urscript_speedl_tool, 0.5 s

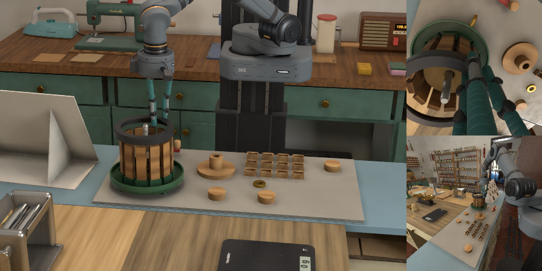R -125 719 1785, 0 100 1, 39 -1 92, 24. Camera 894, 0 40 92, 100 -1 0

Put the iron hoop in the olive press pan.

speedl(in_tool([-0.003, 0.005, 0.014, 0.02, -0.01, -0.02]), a=5)
rq_move(228)
